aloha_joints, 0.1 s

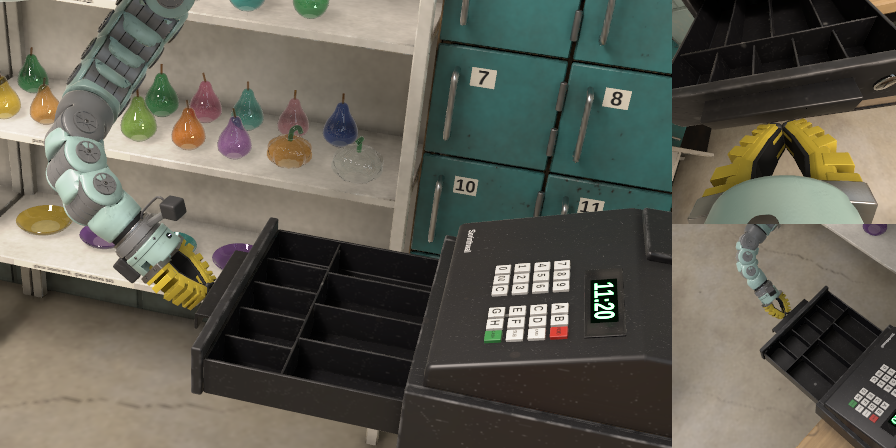R joints 113 2 18 15 93 -26 -102, 143 -287 951, 56 -55 -61, -71 -71 -1, 0. Torso joints 839. Camera -314 -1258 1687, 49 71 -50, 85 -53 8
[1.977, 0.032, 0.321, 0.264, 1.622, -0.445, -1.779, 0.00, 0.839]

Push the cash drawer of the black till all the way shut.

[1.914, 0.031, 0.299, 0.274, 1.584, -0.420, -1.705, 0.00, 0.839]
